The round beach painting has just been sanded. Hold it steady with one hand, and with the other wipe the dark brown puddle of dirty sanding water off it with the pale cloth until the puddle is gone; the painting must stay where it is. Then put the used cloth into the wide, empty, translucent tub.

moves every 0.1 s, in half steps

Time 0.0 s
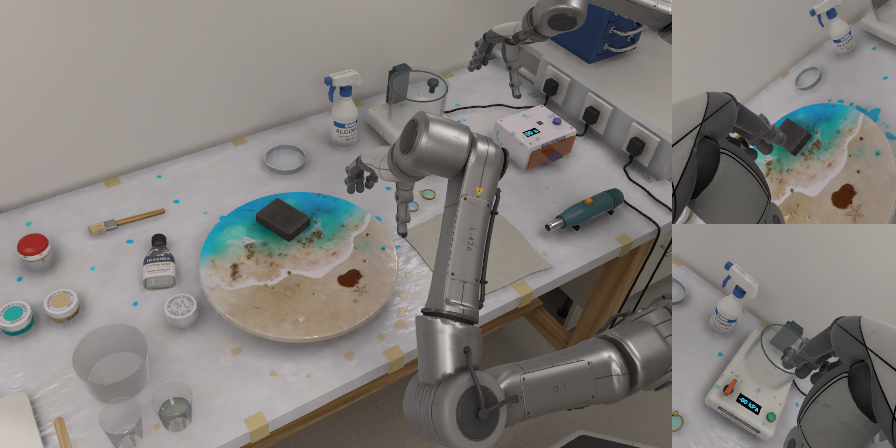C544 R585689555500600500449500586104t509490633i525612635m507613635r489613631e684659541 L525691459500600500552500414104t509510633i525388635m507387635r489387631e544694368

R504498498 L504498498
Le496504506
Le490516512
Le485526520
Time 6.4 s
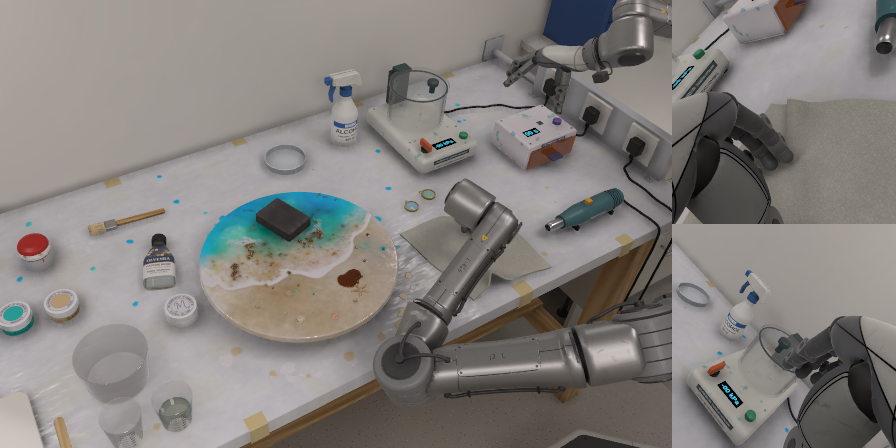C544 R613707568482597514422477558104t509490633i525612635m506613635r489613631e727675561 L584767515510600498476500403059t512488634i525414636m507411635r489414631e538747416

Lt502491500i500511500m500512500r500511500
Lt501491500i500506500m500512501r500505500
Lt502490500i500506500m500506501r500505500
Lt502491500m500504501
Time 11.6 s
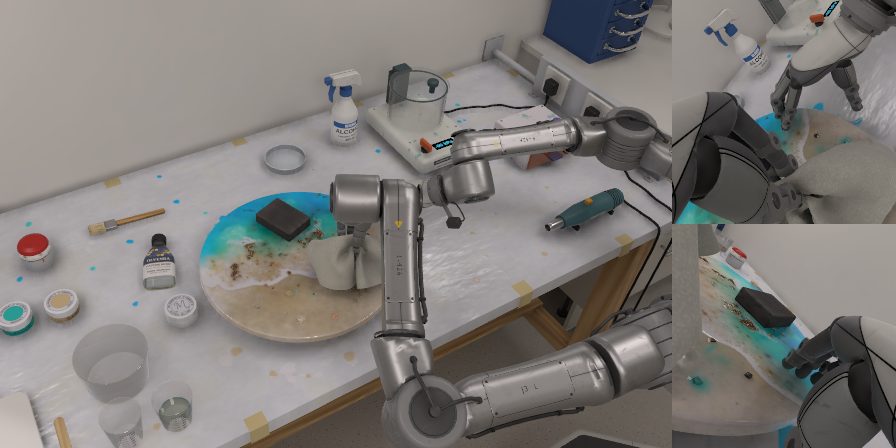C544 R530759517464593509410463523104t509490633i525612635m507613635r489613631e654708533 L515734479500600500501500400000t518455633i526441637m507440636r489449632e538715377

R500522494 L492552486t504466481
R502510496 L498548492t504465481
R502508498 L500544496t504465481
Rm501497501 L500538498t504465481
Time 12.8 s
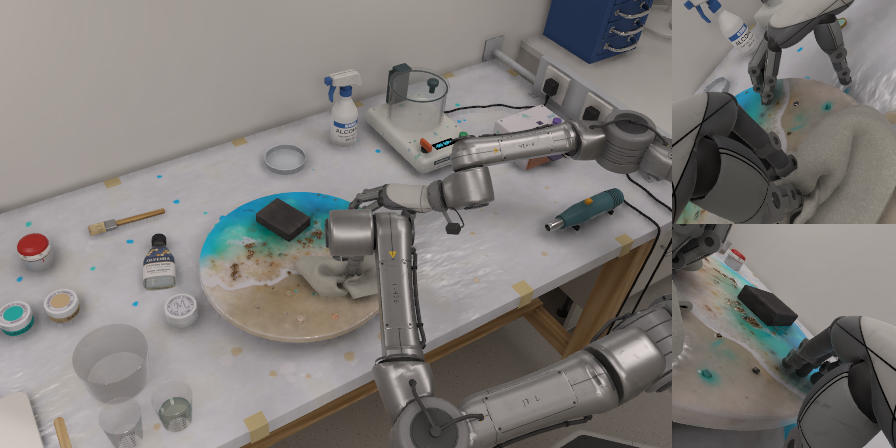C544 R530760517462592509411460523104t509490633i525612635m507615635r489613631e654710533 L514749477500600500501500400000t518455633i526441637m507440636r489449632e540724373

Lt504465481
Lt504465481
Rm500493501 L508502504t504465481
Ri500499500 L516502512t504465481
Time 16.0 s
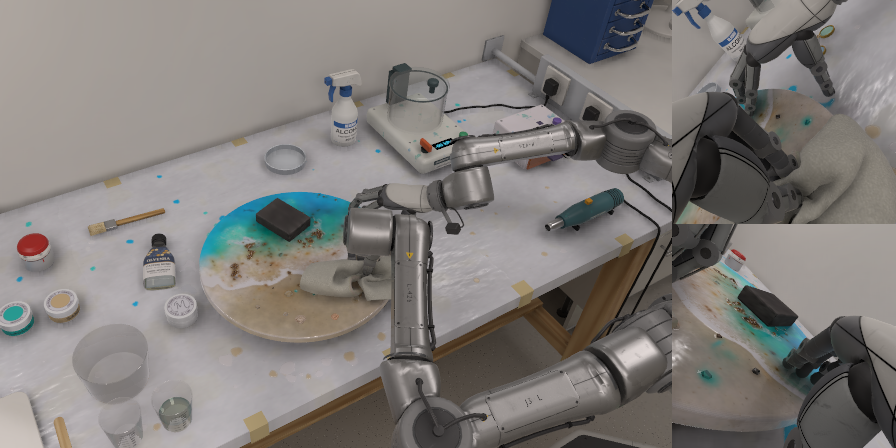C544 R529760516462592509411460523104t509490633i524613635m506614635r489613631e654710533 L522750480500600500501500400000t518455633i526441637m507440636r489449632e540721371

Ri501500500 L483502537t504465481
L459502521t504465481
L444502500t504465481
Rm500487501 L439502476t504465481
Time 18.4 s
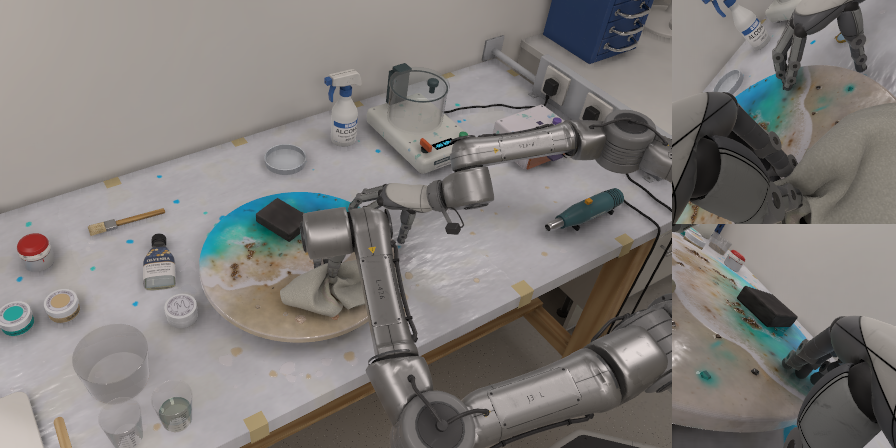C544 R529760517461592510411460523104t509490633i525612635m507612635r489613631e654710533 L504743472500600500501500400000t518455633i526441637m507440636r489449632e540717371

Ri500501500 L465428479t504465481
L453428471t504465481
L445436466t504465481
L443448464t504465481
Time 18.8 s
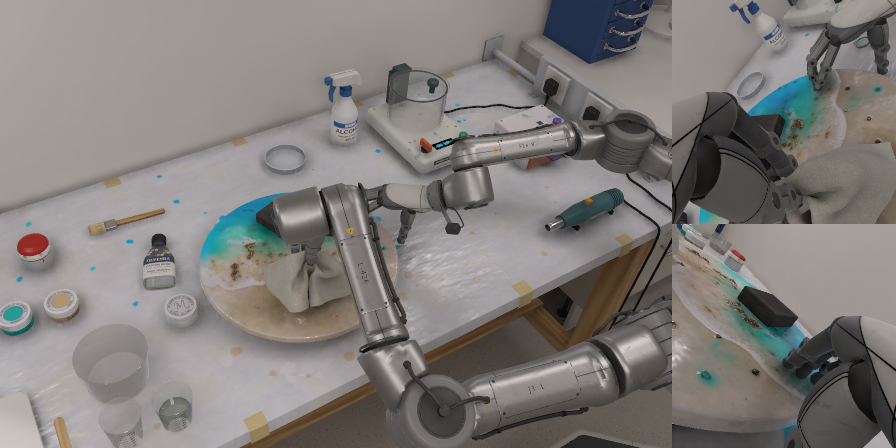C544 R529760516461592510411460523104t509490633i525613635m506612635r489613631e654710533 L493729465500600501501501400000t518455633i526441637m507440636r489449632e539711374

L447462466t504465481
L451470467t504465481
L457476471t504465481
L465480477t504465481
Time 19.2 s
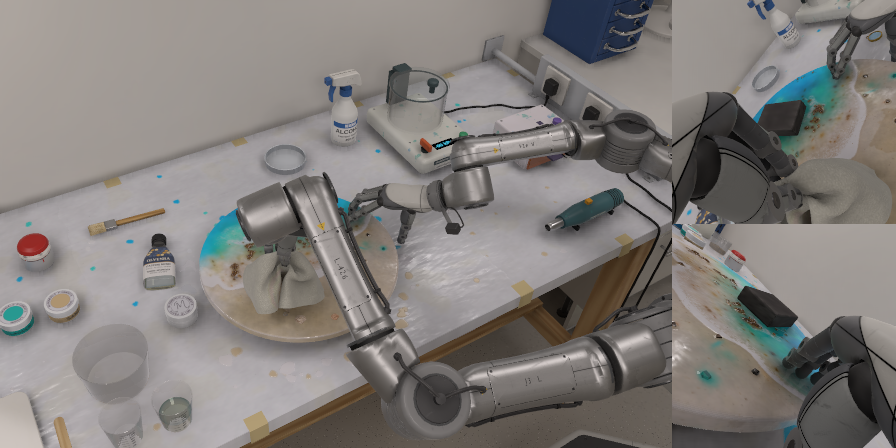C544 R529760516461592510411460523104t509490633i525613635m506613635r489613631e654710533 L482723458500600501501501400000t518455633i526441637m507440636r489449632e538708378

L478486485t504465481
Lt504465481
Rm500488502 Lt504465481
Lt504465481
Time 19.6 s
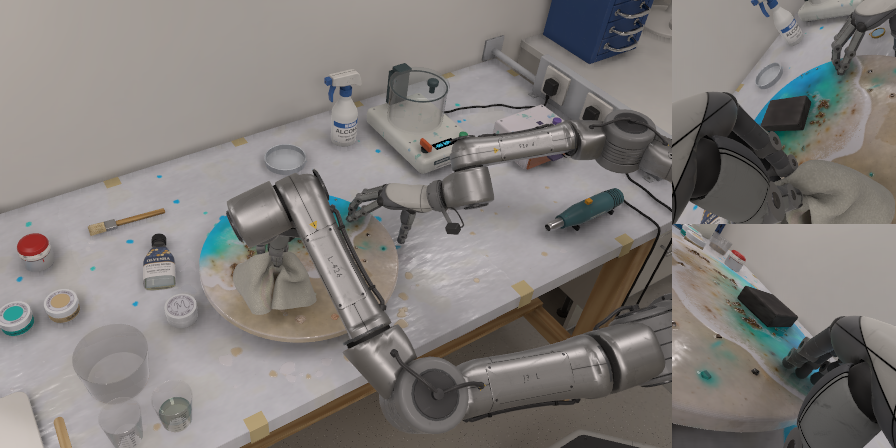C544 R529760516461592510411460522104t509490633i525613635m506613635r489613631e654710533 L480722457500600500501500400000t518455633i526441637m507440636r489449632e537708380

Lt504465481
Lt504465481
Lt504465481
Lt504465481
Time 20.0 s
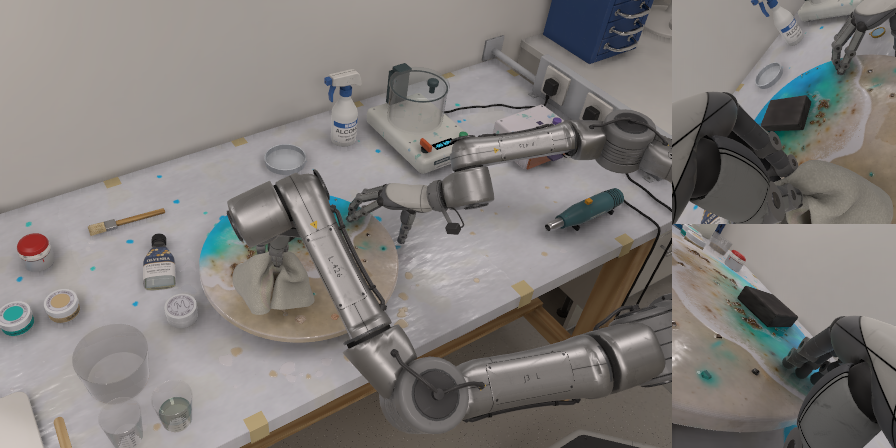C544 R529760516461592510411460522104t509490633i525613635m506613635r489613631e654710533 L480722457500600500501500400000t518455633i526441637m507440636r489449632e537708380

Rm501488502 Lt504465481
Lt504465481
Lt504465481
Lt504465481
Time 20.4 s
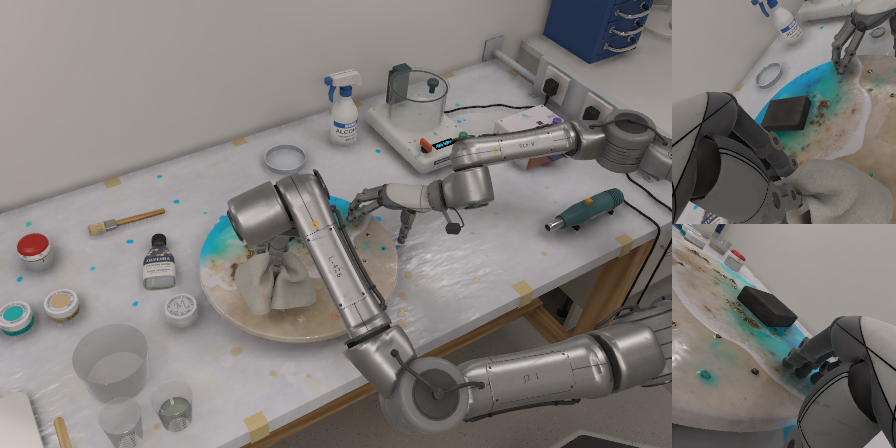C544 R529760517461592510411460523104t509490633i525613635m507613635r489613631e654710533 L480722457500600500501500400000t518455633i526441637m507440636r489449632e537708380

Lt504465481
Lt504465481
Lt504465481
Lt504465481
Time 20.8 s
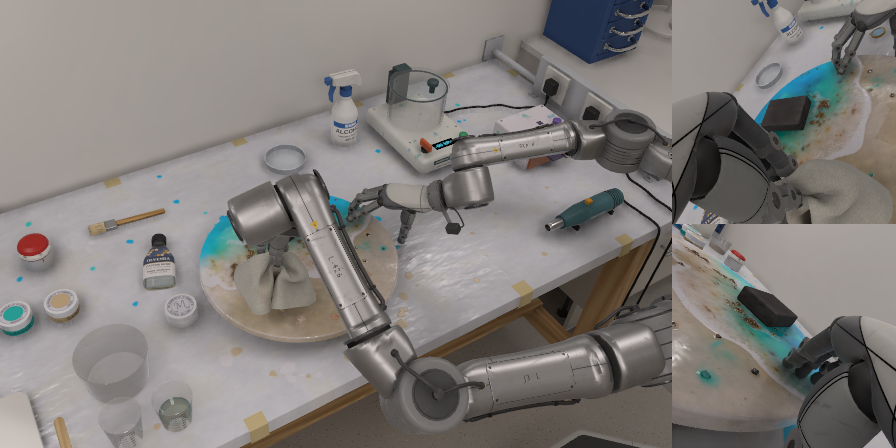C544 R529760517461592510411460523104t509490633i525613635m507613635r489613631e654710533 L480722457500600500501500400000t518455633i526441637m507440636r489449632e537708380

Lt504465481
Rm500489501 Lt504465481
Lt504465481
Lt504465481
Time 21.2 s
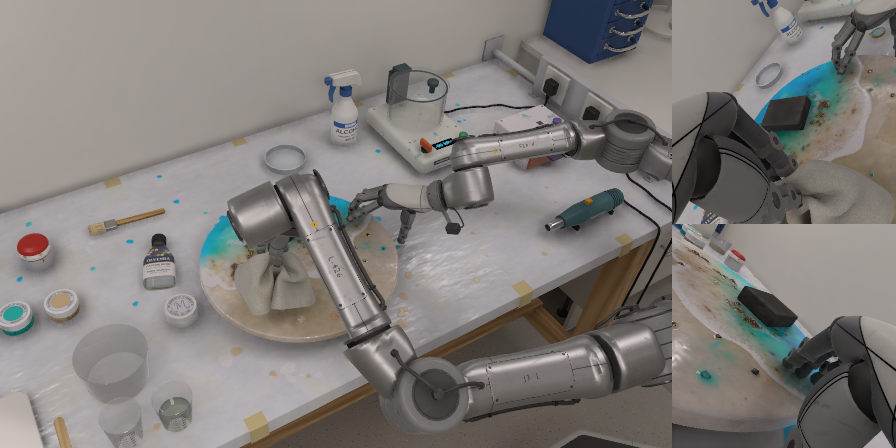C544 R529760517461592510411460523104t509490633i525613635m507613635r489613631e654710533 L480722457500600500501500400000t518455633i526441637m507440636r489449632e537708380

Lt504465481
Lt504465481
Lt504465481
Lt504465481
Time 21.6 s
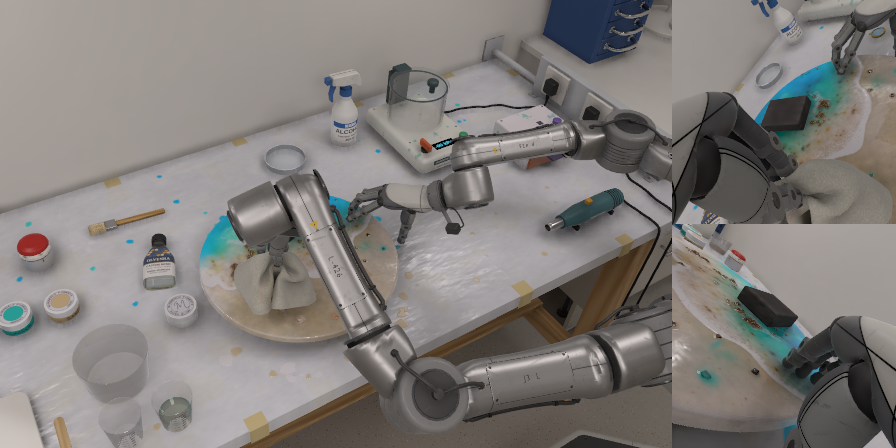C544 R529760517461592510411460523104t509490633i525613635m507613635r489613631e654710533 L480722457500600500501500400000t518455633i526441637m507440636r489449632e537708380

Rm500489502 Lt504465481
R508498498 L490498494502492502500t504465481
R512482500 L472496485504482504500t504465481
R520460503 L459494479504474504500t504465481
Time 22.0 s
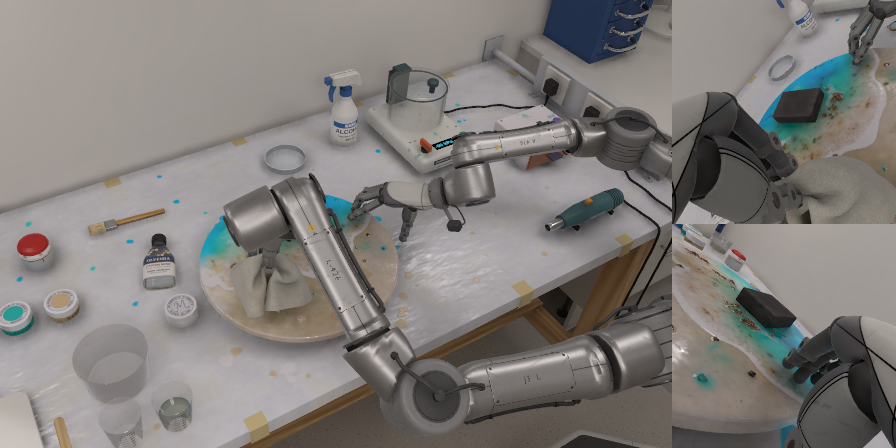C544 R530758517463592509411461523102t509490633i525613635m507604637r489613631e654708533 L475722455498600502510502401000t518455633i526441637m507440636r489449632e537707379

R530442507m500498500 L453494475506470506500t504465481e504496490
R546432513m500508499e531466531 L451496475506468508500t504465481e504492488
R561428518m500510498e543468541 L449496473506466508500t504465481
R567436524e551466542 L447498474506466508500t504465481
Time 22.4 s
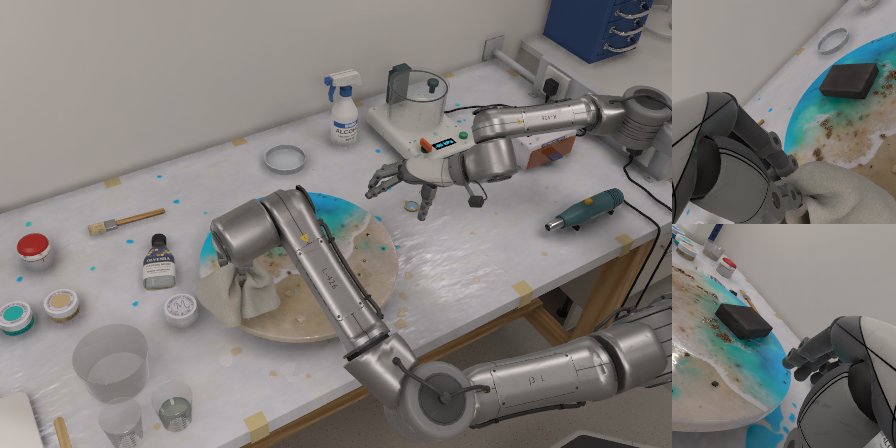C544 R541744520463592509411462523104t509490633i525613635m507611636r489613631e662700541 L463721450494600506534507406000t518455633i526441637m507440636r489449632e539705376

R567446524e551468538 L447500474506468508500t504465481
R561456520 L447500476506468508500t504465481
R553464518 L447500476506466508500t504465481
R542472515 L447500476506466508500t504465481
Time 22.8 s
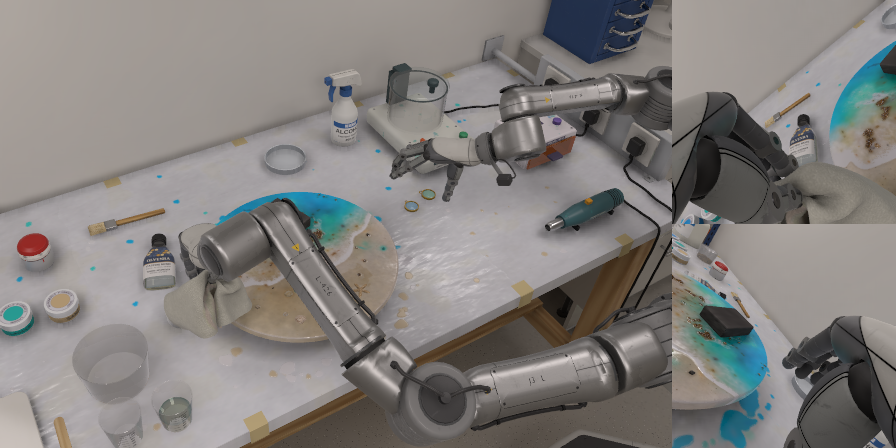C544 R552735525463592509410462523104t509490633i525613635m507612635r489613631e673694549 L451721445488599508555513418000t518455633i526441637m507440636r489449632e539706376

R534478511 L447502474506466508500t504465481
R522484505 L447502476506468508500t504465481
L449502475506468508500t504465481
R504498500 L449504475506466508500t504465481
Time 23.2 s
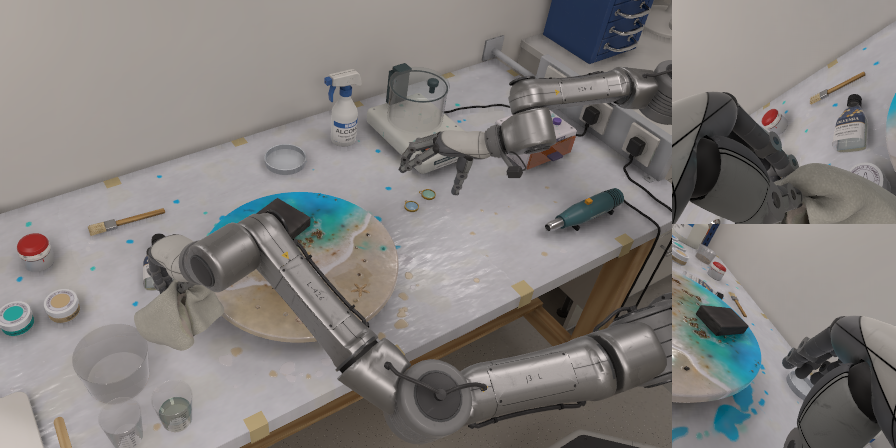C544 R556733526463593509410462523104t509490633i525613635m507612635r489613631e678692551 L439722439482598509572520434000t518454633i527441637m507440636r489449632e538707377

L447504476506466508500t504465481
L447502478506466508500t504466481
L449504477506466508500t504466481
L449504477504466510500t504466481
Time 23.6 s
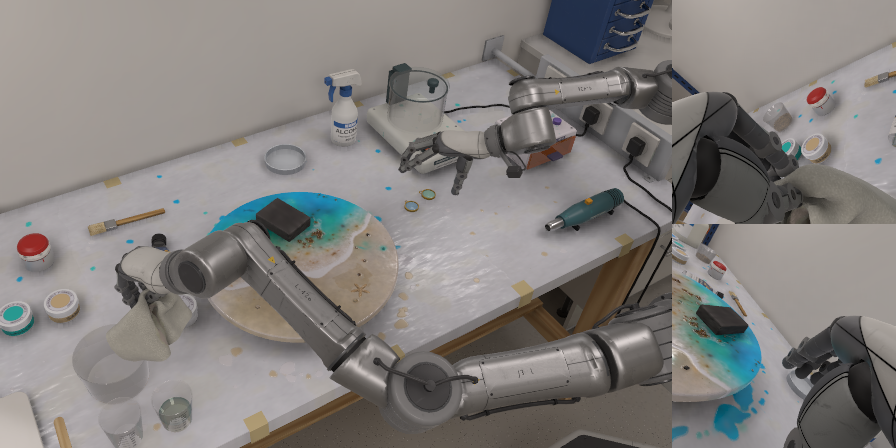C544 R556733526463593509410462523104t509490633i525613635m507612635r489613631e678692551 L426723434475597508586526455000t518454633i527441637m507440636r489449632e536710383

L449506477504466510500t504466481
L449506477506468508500t504466481
L449506479506468508500t504466481
L453506481504470508500t504466481
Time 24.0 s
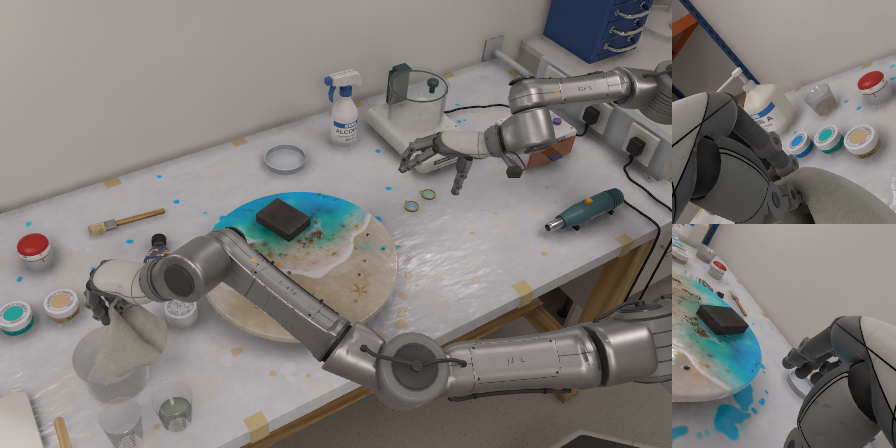C544 R556733526463593509410462523104t509490633i525613635m507612635r489613631e678692551 L414725429469595506592531478000t518454633i527441637m507440636r489449632e534712393

L461504483504472508500t504466481
L478502489502480506500t504466481
L494498494t504466481
Lt504466481
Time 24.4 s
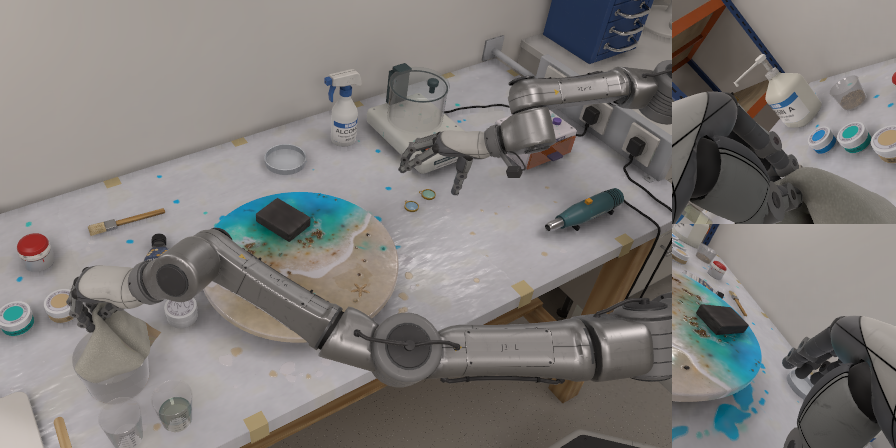C544 R556733526463593509410462523104t509490633i525613635m507612635r489613631e678692551 L409726427466594504593534488000t518454633i527441637m507440636r489449632e532712402

Lt504466481
Lt504466481
Lt504466481
Lt504466481
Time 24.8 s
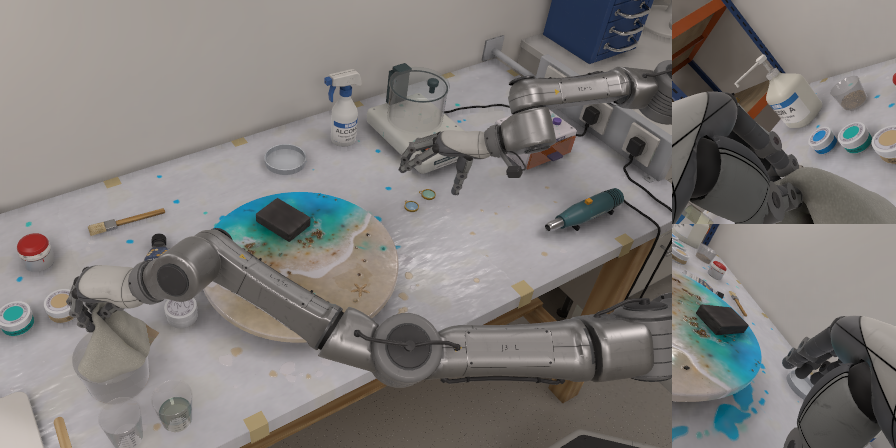C544 R556733526463593509410462523104t509490633i525613635m507612635r489613631e678692551 L409726427466594504593534488000t518454633i527441637m507440636r489449632e532712402

L510498500t504466481
Lt504466481
Lt504466481
Lt504466481
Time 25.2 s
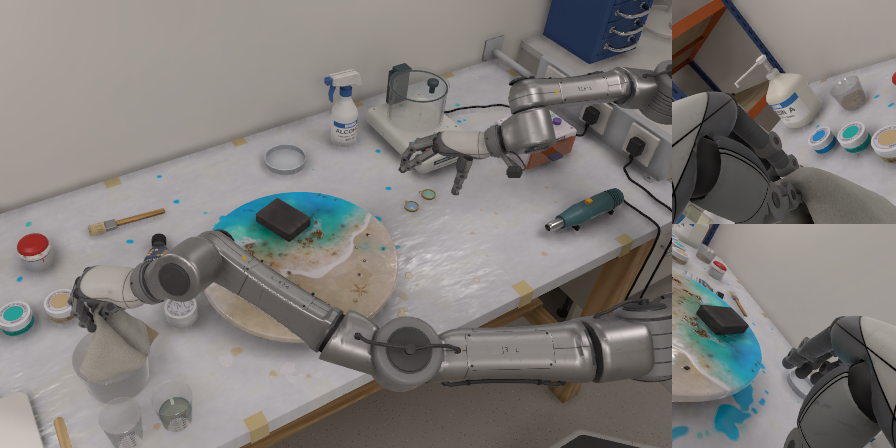C544 R556733526463593509410462523104t509490633i525613635m507612635r489613631e678692551 L409726427466594504593534488000t518454633i527441637m507440636r489449632e532713401

Lt504466481
Lt504466481
Lt504466481
Lt504466481
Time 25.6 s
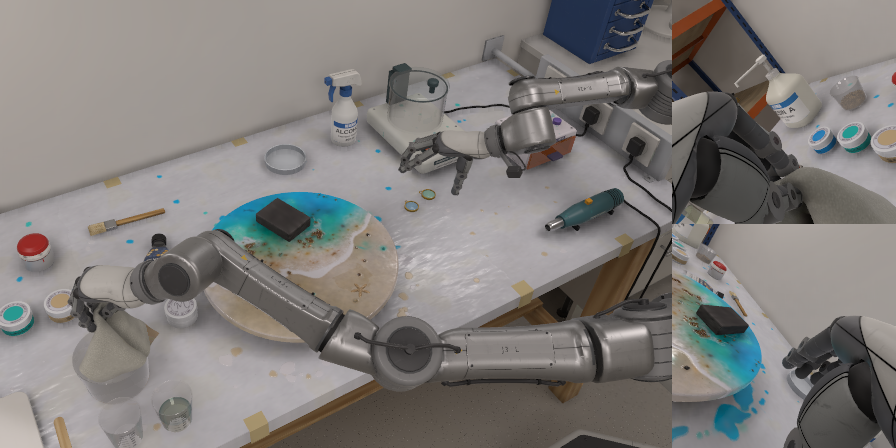C544 R556733526463593509410462523104t509490633i525613635m507612635r489613631e678692551 L409726427466594504593534488000t518454633i527441637m507440636r489449632e532713401

Lt504466481
L506498500t504466481
L504514500t504466481
L500534502t504466481
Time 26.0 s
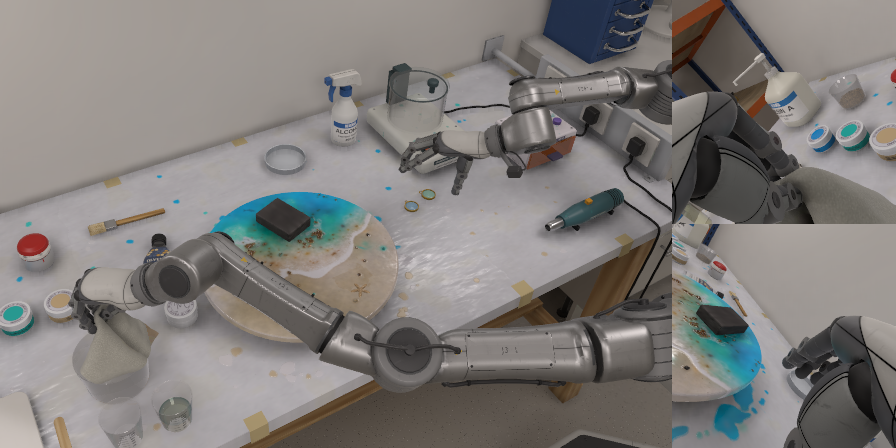C544 R556733526463593509410462523104t509490633i525613635m507612635r489613631e678692551 L409729427466594504593534488000t518454633i527441637m507440636r489449632e532713401

L498554504t504466481
L498564504t504466481
L500568502t504466481
L502570502t504466481
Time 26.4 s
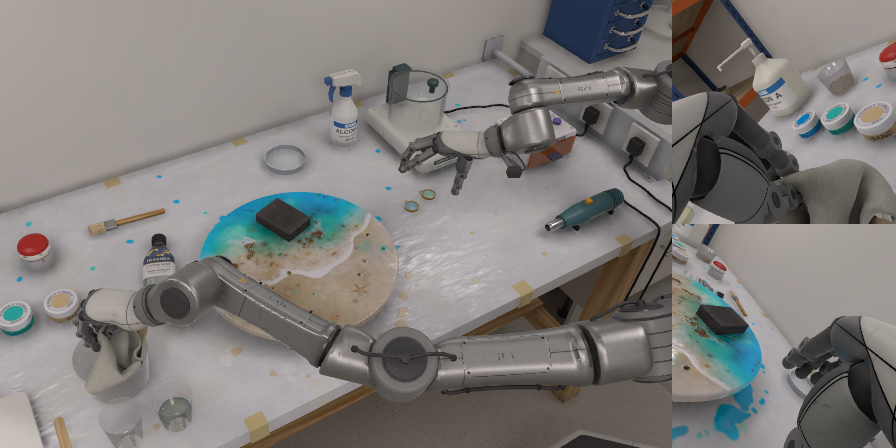C544 R556733526463593509410462523104t509490633i525613635m507612635r489613631e678692551 L407743428466594504593534488000t518454633i527441637m507440636r489449632e533720401

L504568500t504466481
L504564500t504466481
L506556498t504466481
L506548498t504466481
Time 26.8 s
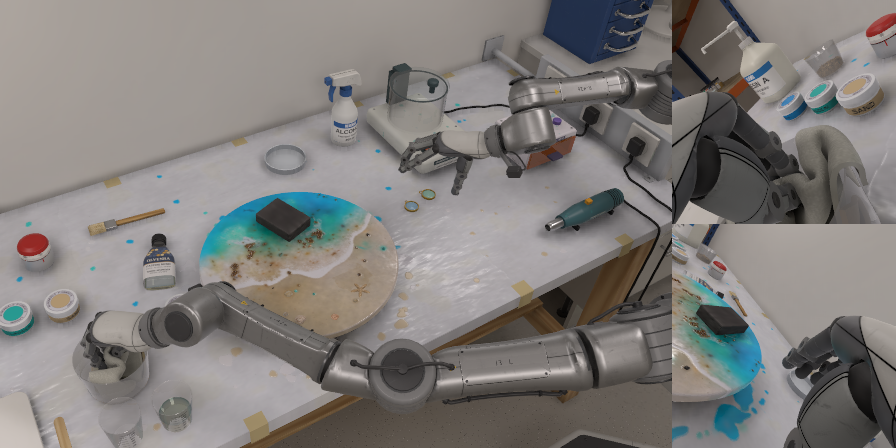C544 R556733526463593509410462523104t509490633i525613635m507612635r489613631e678692551 L407757428466594504593534488000t518454633i527441637m507440636r489449632e533728401

L506536498t504466481
L506524500t504466481
L506514500t504466481
Lt504466481
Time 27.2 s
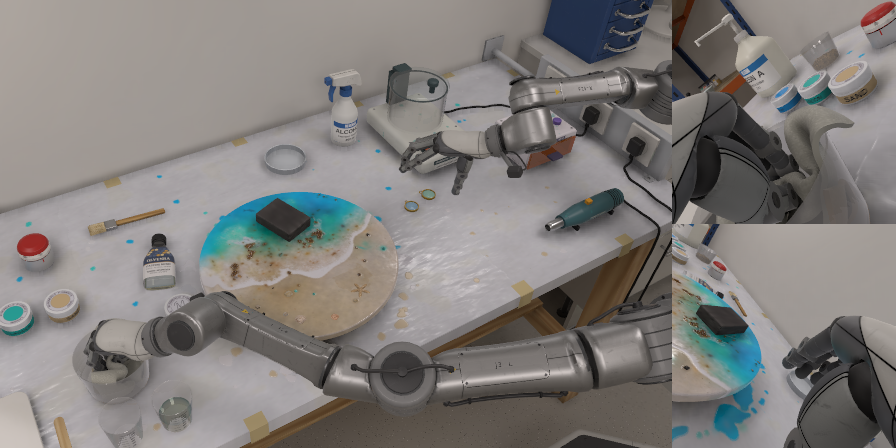C544 R556733526463593509410462523104t509490633i525613635m507612635r489613631e678692551 L407762428466594504593535488000t518454633i527441637m507440636r489449632e534730401

Lt504466481
Lt504466481
Lt504466482
Lt503474487i495519492m499509495r500496500
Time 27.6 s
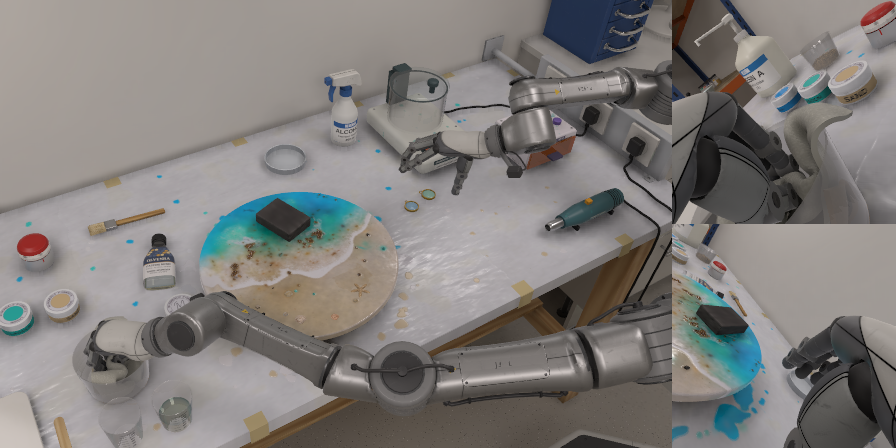C544 R556733526463593509410462523104t509490633i525613635m507612635r489613631e677692551 L407762428466594504593535488000t518454633i527441637m507440636r489449632e534731402

Lt499497497i497501497m499497498r499484501
Lt497517501i498486499m500487499r500477500
Lt496521501i496485499m500486499r500480500
Lt496524502i498483499m500485500r500489499
